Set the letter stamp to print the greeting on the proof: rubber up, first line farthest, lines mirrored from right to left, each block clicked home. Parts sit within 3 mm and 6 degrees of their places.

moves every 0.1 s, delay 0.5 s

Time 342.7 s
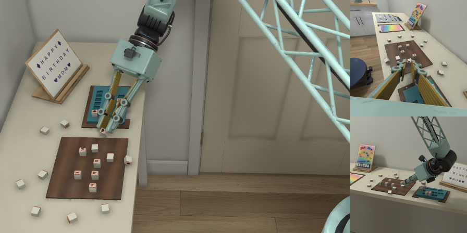C545 R453742490460557428413500548017e519597492

R500500500
hold
hold
R500503500
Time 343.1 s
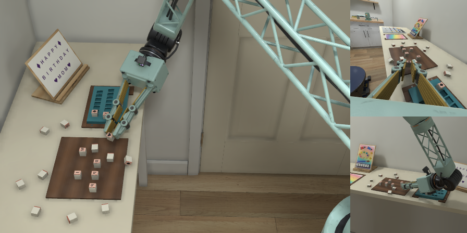C545 R457748489459540418411501545017e522617499

R500506500
R500506500
R500504500500501501510
hold
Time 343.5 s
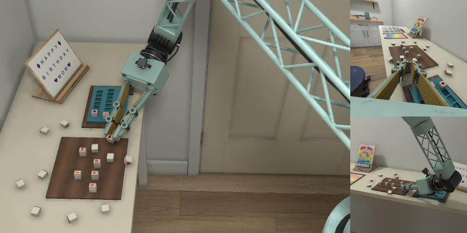C545 R457748489458541419411500546017e522616498

hold
hold
hold
R499500499503500498500
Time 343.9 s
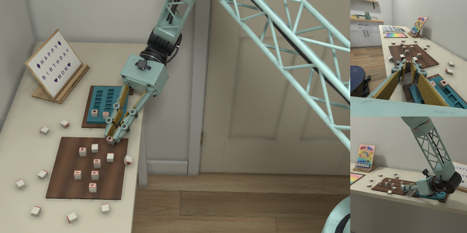C545 R457750489458541419411500546017e522618499

R499499498506500497500
R499497497511499494500
R499498497516499492500
R498497496518499491500
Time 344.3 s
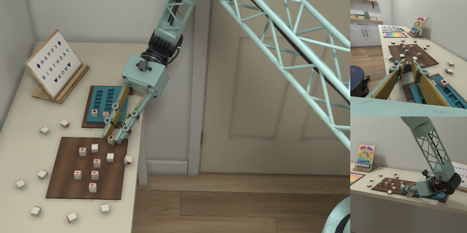C545 R457751489457541419411500546027e523618499

R498497496519500490500
R498497497519499489500
R497496496519499489500
R497497497519499490500
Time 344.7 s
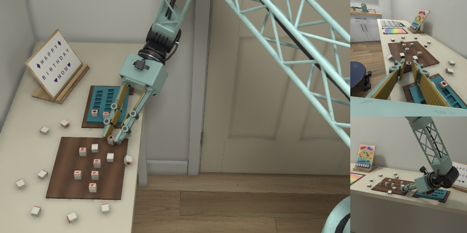C545 R457750488461554426411499546027e520605495

R498497497519499490500
R498498496519499489500
R498499496519499489500
R498499496519499489500
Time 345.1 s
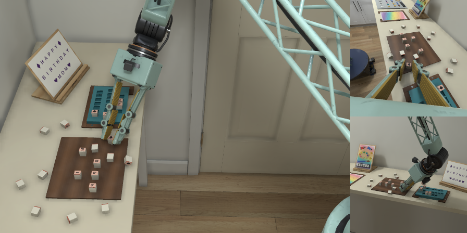C545 R456749486468574440412499547027e516588487

R498499496519499489500
R497499496518500490500
R497499497517500491500
R498499497514499492500
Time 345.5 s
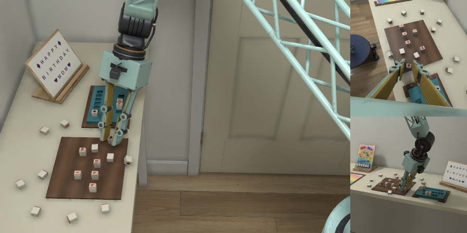C545 R455749485481592465411499546027e506568470

R498500497511499493500
R498501499508500495500
R499502499
R500502499
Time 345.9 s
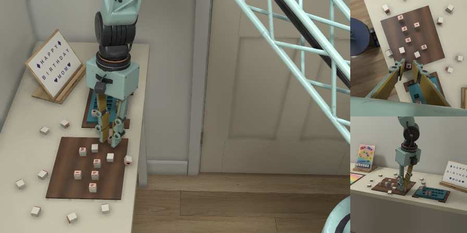C545 R454748483491599486411499546027e499560459

hold
R500501500
hold
hold
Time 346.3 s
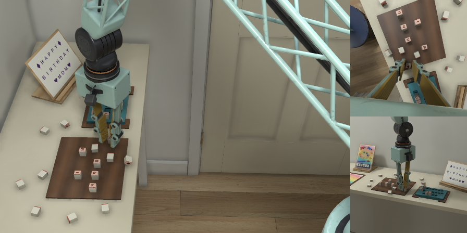C545 R454748483499600500411499546027e492557449

R501500501
R501500501500499500482
R501500501
hold
hold
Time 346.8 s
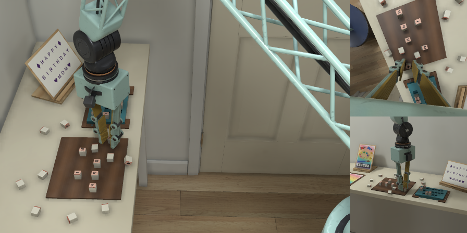C545 R454749483500600500411500546027e491557449

R500499500
R500494500
R500488501
R501481506500497500500
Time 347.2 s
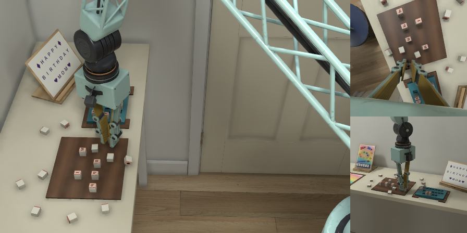C545 R454749483500600500411499545017e492557449

R501479514500494499500
R502485525499490499500
R504495534499486499500
R505501540500484500500
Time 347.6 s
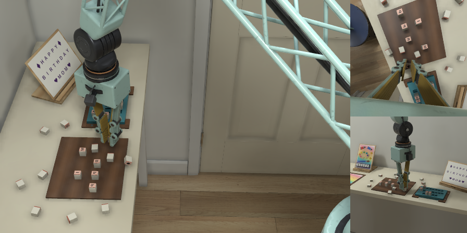C545 R454747483499600500411499545017e492557449

R504501540501483501500
R504500540502483501500
R504501537502484501500
R503503527501489500500
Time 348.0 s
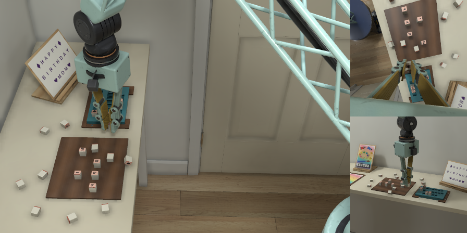C545 R455740490500600500406500534017e496552449

R502504516501494500500
R501507506
R500509502502499500500
R500509500
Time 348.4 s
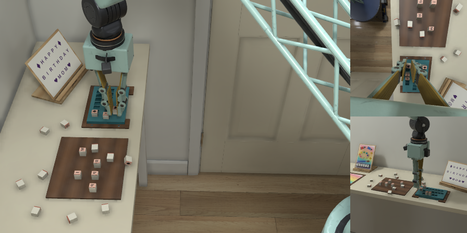C545 R457740509500600499400500507017e502559460

R500507499
R500504500
hold
hold
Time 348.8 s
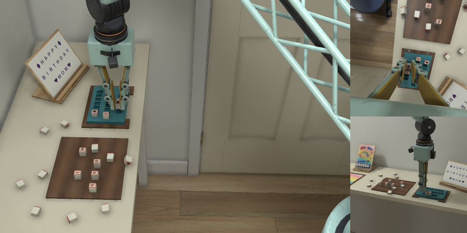C545 R457743514500600500400500501017e502562463

hold
hold
hold
R500502499
